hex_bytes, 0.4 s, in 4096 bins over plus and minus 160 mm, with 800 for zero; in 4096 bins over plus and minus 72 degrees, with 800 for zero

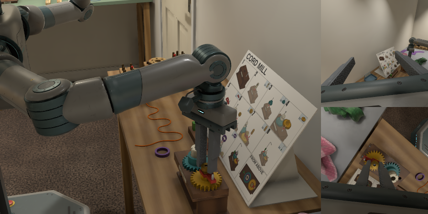R 97 592 842, 0 100 0, -65 0 76, 25. L -143 257 1592, 81 7 -58, -57 -12 -81, 128. Base. Camera 727, -1 46 89, 100 2 0

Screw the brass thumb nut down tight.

7F88077F58058004B8B07800800800800800800000800800800
